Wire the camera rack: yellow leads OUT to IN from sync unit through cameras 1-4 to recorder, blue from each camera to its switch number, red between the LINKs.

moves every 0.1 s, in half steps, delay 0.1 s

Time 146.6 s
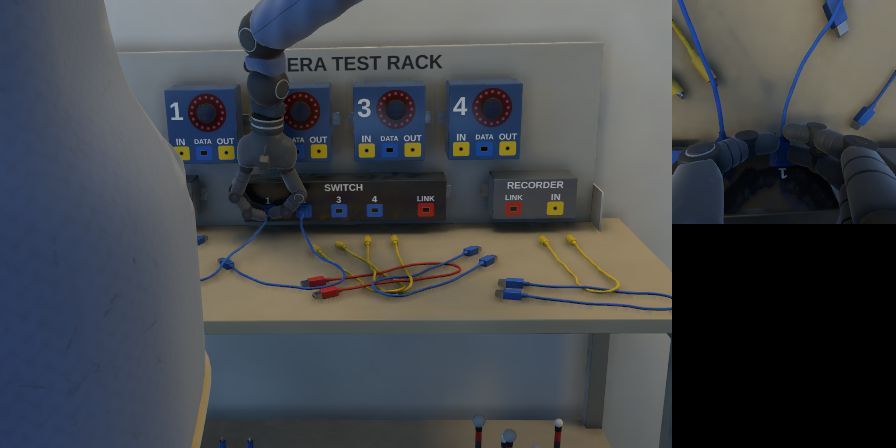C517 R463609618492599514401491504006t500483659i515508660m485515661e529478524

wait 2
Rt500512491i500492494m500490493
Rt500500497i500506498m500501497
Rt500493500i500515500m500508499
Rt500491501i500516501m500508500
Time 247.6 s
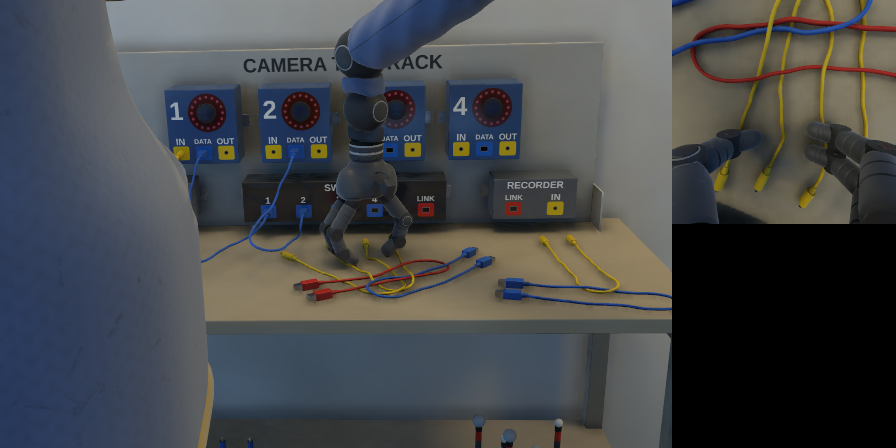C517 R511619587500600500408500460055t500460666i515537667m485538667e564482505

R499492496
R499490496
R499490498
R497488499
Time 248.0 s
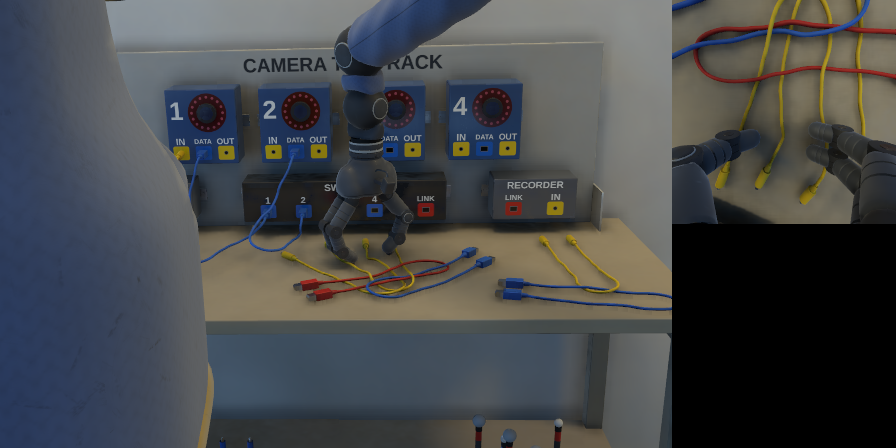C517 R511618587500600500408500460057t500459666i515539667m485539667e564481504

R497486499
R497480499
R499474496
R499470496
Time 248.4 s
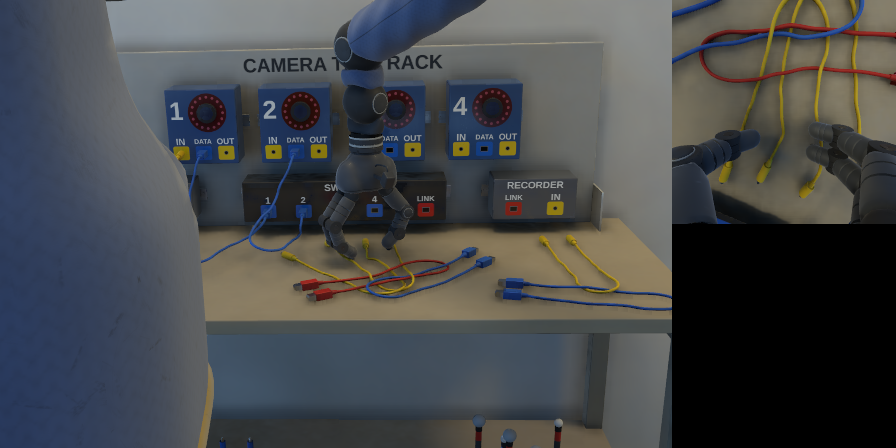C517 R511615587500600500408500460057t500459666i515539667m485539667e565480504

R499468498
R497478499
hold
hold
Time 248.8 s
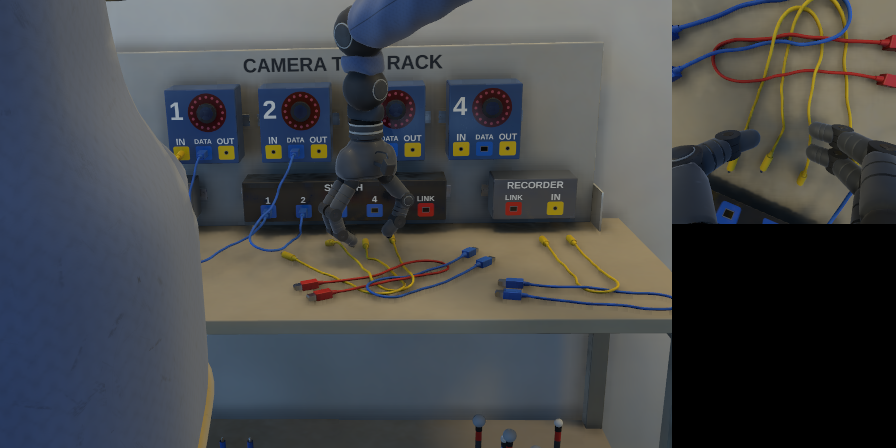C517 R511610587500600500408500460057t500459666i515539667m485539667e566478503

hold
R486488508502502499500t500502498i500496494m500496494
R472480522503504501500t500513493i500489493m500488493
R453480540505508507500t500512493i500489494
